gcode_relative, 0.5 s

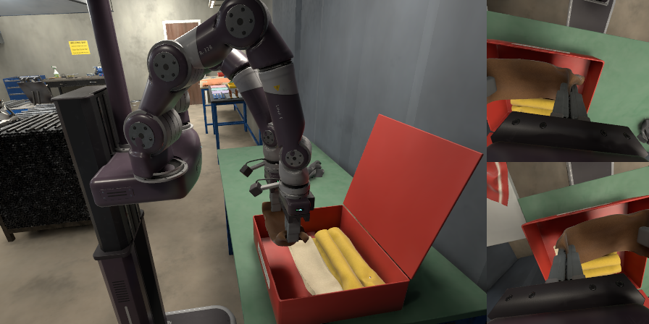R 367 -296 188, -1 2 -100, 1 100 2, 7. L 360 -156 187, 0 2 -100, 1 100 2, 7. Base. Camera 195 -830 631, 10 91 -40, 99 -13 -4

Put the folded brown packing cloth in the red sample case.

T1 G91 G1 X-2.1 Y-11.2 Z-1.9 A0.0 B0.0 C0.0 S5.7
T2 G91 G1 X-2.6 Y-12.3 Z-1.5 A0.0 B0.0 C0.0 S7.3
